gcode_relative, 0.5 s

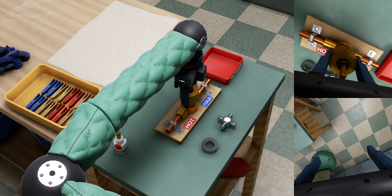R 674 -586 295, 0 0 -100, 0 -100 0, 110. L 735 -39 79, 0 0 -100, 49 -87 0, 54. Base. Camera 125 490 943, 58 -36 -73, -60 -80 -8

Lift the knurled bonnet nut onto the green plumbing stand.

T1 G91 G1 X-0.4 Y0.1 Z0.3
T2 G91 G1 X-0.2 Y0.2 Z1.6 A0.0 B0.0 C52.6 S43.8
